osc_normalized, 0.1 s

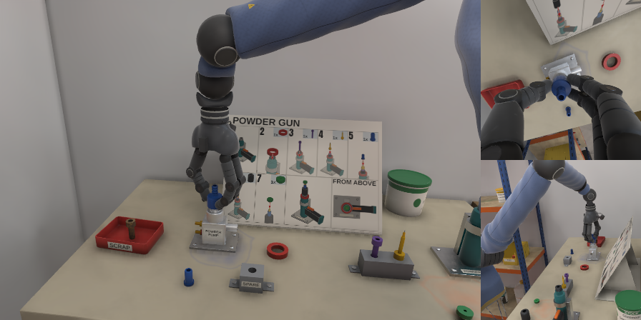R 612 -520 124, 0 -1 -100, -100 6 0, 24, tips 0 -25 176, 15 20 177, -15 22 178. Base. Camera 260 76 468, 41 -84 -35, -90 -45 3

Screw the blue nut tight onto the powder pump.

[-0.003, -0.002, -0.001, 0.001, 0.003, -0.281, 0.88, 0.000, 0.000, 0.000, 0.000, 0.000, 0.000, 0.000, 0.000, 0.000, 0.000, 0.000, 0.000]
